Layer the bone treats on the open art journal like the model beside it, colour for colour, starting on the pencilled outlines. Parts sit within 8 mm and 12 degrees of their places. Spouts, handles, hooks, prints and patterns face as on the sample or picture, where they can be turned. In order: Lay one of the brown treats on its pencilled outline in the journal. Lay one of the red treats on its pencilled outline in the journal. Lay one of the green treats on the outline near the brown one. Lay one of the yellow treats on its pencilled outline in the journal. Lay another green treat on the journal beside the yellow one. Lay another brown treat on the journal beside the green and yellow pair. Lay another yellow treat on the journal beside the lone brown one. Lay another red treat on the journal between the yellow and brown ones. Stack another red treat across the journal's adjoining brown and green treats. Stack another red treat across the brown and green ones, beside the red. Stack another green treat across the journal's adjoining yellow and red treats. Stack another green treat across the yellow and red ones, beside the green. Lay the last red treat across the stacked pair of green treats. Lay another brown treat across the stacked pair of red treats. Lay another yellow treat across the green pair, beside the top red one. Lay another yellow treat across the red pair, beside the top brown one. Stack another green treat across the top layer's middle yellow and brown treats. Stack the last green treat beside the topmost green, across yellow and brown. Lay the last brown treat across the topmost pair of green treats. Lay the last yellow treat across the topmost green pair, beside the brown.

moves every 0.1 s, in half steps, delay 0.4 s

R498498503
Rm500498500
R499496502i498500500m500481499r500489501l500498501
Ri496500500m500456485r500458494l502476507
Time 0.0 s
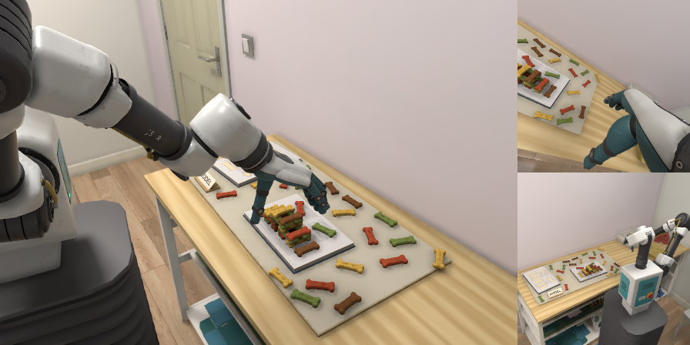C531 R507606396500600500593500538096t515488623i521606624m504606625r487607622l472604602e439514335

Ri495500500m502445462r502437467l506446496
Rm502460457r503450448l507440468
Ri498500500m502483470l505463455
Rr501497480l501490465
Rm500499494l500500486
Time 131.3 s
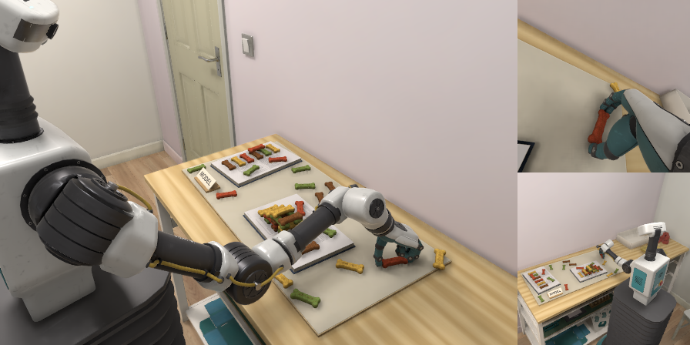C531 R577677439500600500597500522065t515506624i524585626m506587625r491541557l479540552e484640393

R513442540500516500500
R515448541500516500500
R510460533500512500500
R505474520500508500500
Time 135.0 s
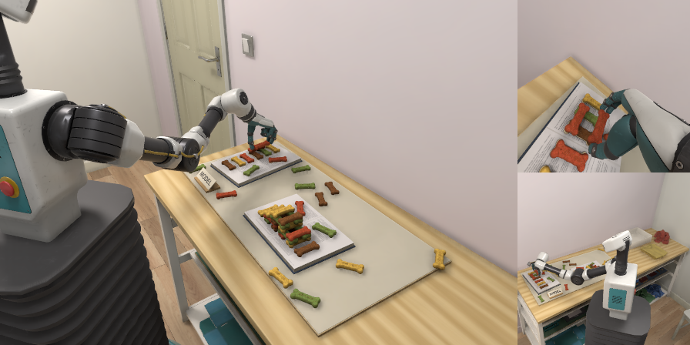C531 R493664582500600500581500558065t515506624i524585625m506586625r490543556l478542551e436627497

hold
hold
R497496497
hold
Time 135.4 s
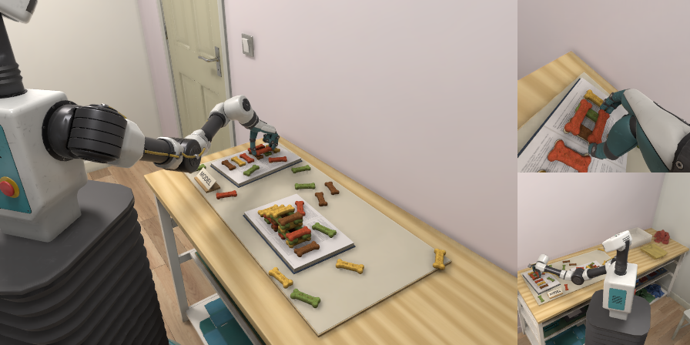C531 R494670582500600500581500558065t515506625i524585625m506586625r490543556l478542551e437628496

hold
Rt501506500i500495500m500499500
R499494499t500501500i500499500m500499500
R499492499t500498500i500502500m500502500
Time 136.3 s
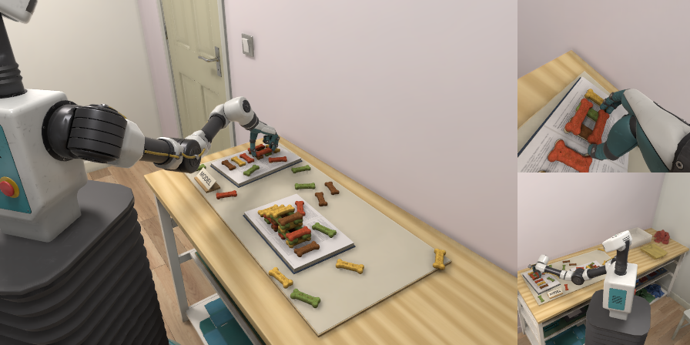C531 R494670582500600500581500558068t515504624i524587625m506587625r490543556l478542551e437628496

R497472500r500499504l501498506
Ri499500500r500500503
Rr500500502l500500502
Rr500500502l500500502
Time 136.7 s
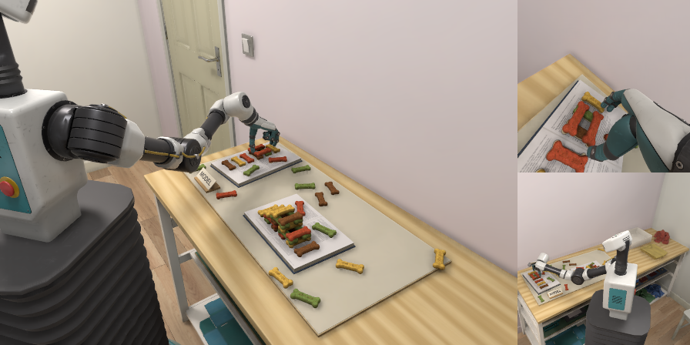C531 R494665582500600500581500558076t515501624i524592625m506592625r490540558l478542553e437627497

Rr500500502
Ri500501500m500499500
Rt500497500i498504500m499486497
Rt500492500i495509500m498465482r500500501
Rt500489499i494511499m499458463
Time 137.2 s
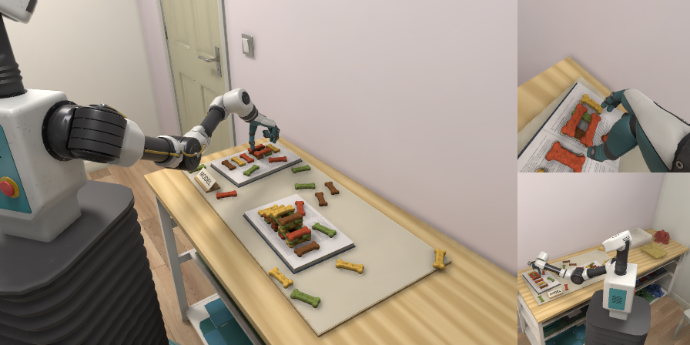C531 R494663582500600500581500558076t515501624i523592625m506592625r490540563l478540558e437627497

Rt500490498i494508498m501469455r500500502l501499500
hold
hold
Rt500499500
hold
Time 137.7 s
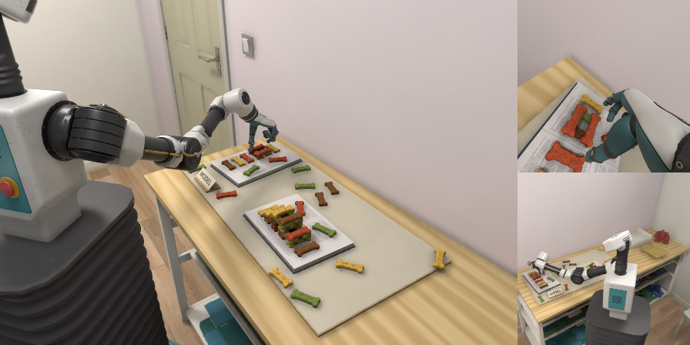C531 R494663582500600500581500558071t515493624i519602625m505557606r490540565l478540559e437627497

hold
R499496496t501502501i500499501
R501496490501496501500t500512502i500488501
R510496481503490500500
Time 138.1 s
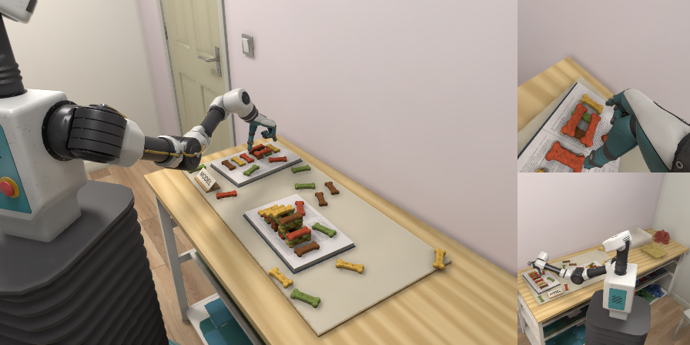C531 R494663582500600500581500558071t515487623i515603625m506543575r490540566l479539559e437627497

R519496466501482499500t500512500i500488495
R530496451500476500500t500509496i500489488
R540500436500470500500t500510490i501488483
R547502429500464500500t501512483i501490487
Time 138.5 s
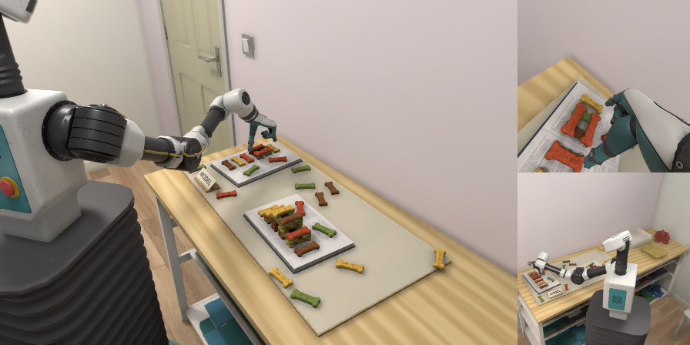C531 R494663582500600500581500559065t515491624i515599625m506543575r490540566l479539559e437627497

R548506422500460500500t501510486i501491494
R550504423500458500500t501511492i501491499
R548508422500460500500t501510497i501495500
R550512420500460500500t500502499m500500499
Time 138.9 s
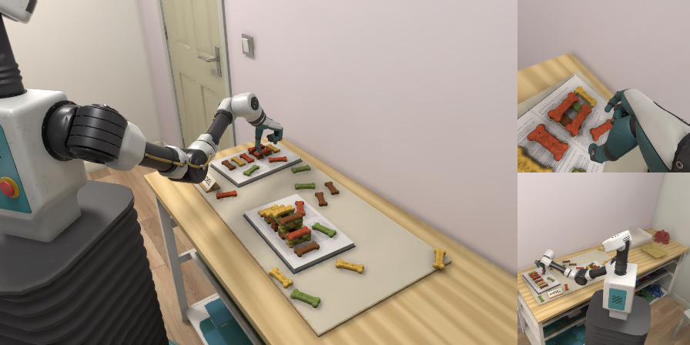C531 R500663573500600501571500570040t515507621i516580614m506543575r490540566l479539559e443634489

R548516422500460500500t499501499i500496499m500500498r500501498l500500499
R550516423500458500500t500501500i500499500m500501500r500501500l500500501
R550516423500460500500l500500501
R548520424500462500500t500501500i500499500m500500501r500500501
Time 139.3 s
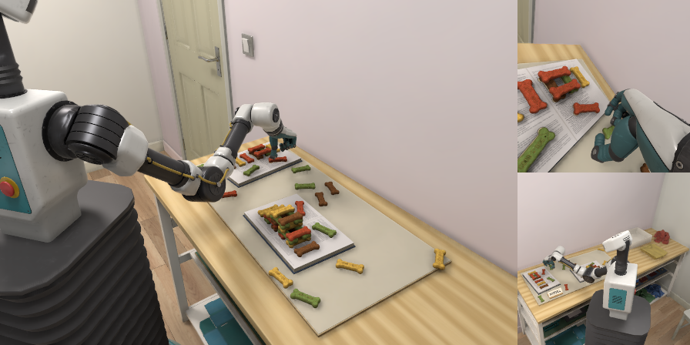C531 R510665558500600501549499587020t517521607i517569608m506543575r490540566l479539559e456639473

R541522432501466501500t500503499i500496499m500500498r500500498l500500499
R533522443500470503500t500501500i500499500m501500500r500499500l500500499
R523516459500478500500t501502500i500501500m500500501
R515512473500486500500m500500501r500500501l500500501
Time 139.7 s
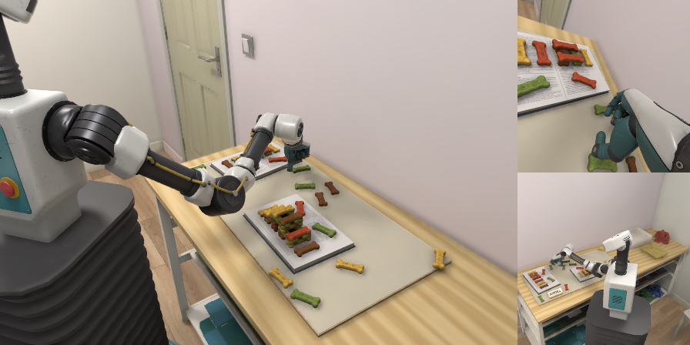C531 R521669543501600500523499597018t517523607i517568608m506544574r490541566l479539560e470637456

R505504486t500501500
Ri500501500
hold
hold
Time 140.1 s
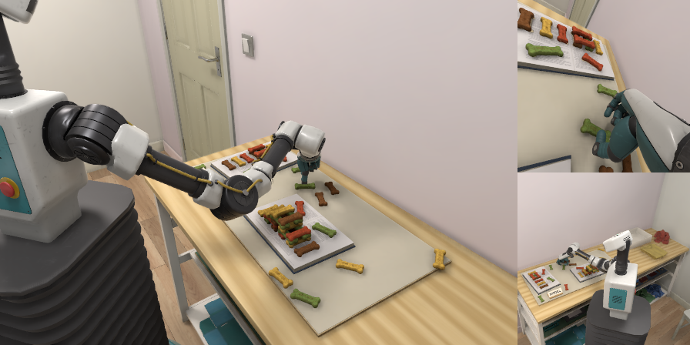C531 R528674532500600501503499600015t517525606i517567607m506544574r490540566l479539559e477632447

R497508500499500499500
R497520500497498500500
R497528500
R499528499
R497520497
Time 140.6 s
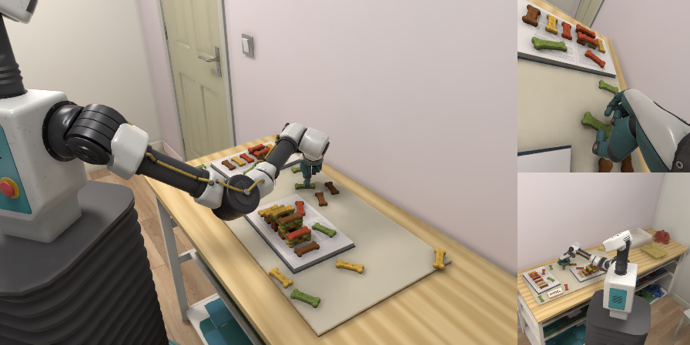C531 R529675530500600501501499600015t517526606i517568608m506544574r490540566l479539560e478631446

R497512497
hold
hold
hold
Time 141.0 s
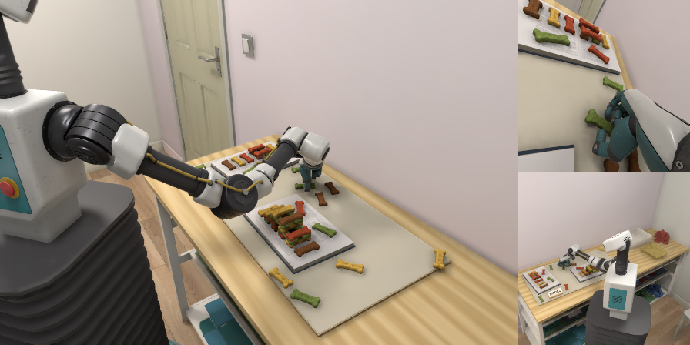C531 R529681530499600499500501600015t517526606i517568608m506544574r490540566l479539560e476633449

Rt500505500i500496501
hold
Ri500496501
R497502497i500495500
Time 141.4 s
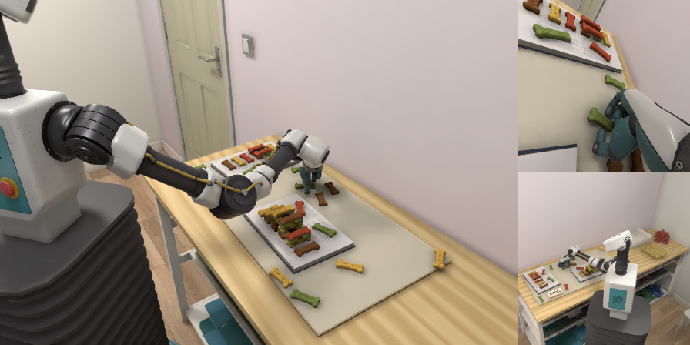C531 R529682530500600500500500600015t517526606i517568607m506544574r490540566l479539560e476633449

hold
Rt500497500i500495500
Rt500498500i500499500
Rt500501499i500498499m500500498r500500498l500500498
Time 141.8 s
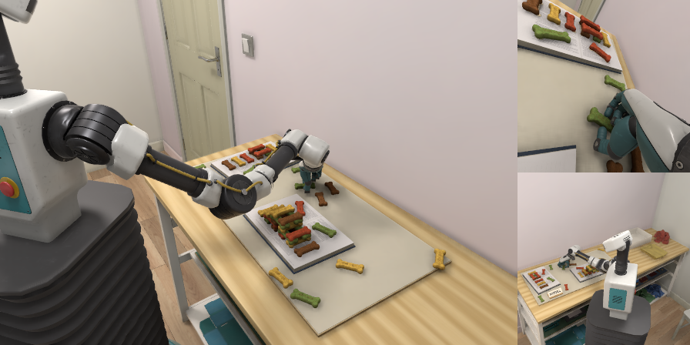C531 R529682531500600500500500600009t517531606i517566608m506544574r490540566l479539560e476633449

Rt501504499i501497499m500500497r500500497l501500497
Rm500500497r500500497
Rm500500497r500500497l501501497
Rt500502499i500496499m500500497r500500497
Rm500500497r500500497l500500498
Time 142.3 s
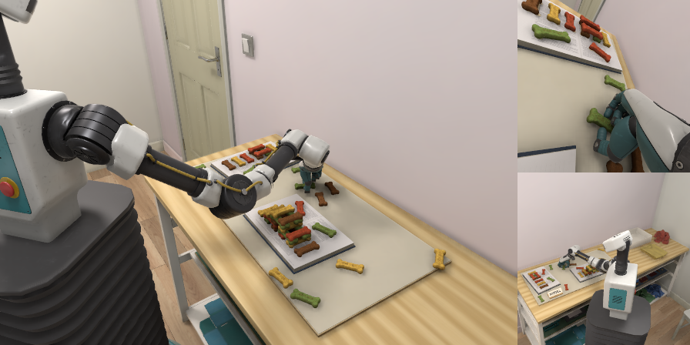C531 R529682531500600500500500600009t517529606i518564607m506544574r490540566l478539560e476633449

Rm500500497r500500497l500500498
R497496494m500500497l500500498
R496492496r500501498l500501498
R494488497t500502499m500501498
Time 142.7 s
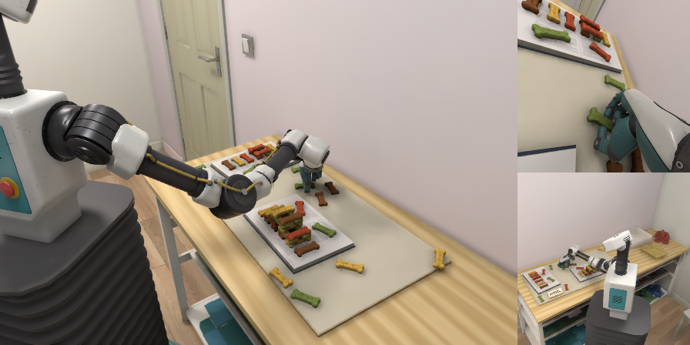C531 R529682531500600500500500600007t518531606i518563607m506544569r490540562l479540556e476633449

R492484503501498499500t500503499i501496499l500501499
R480476514501494499500r499501499
R465468527500490500500
R443462545500484500500
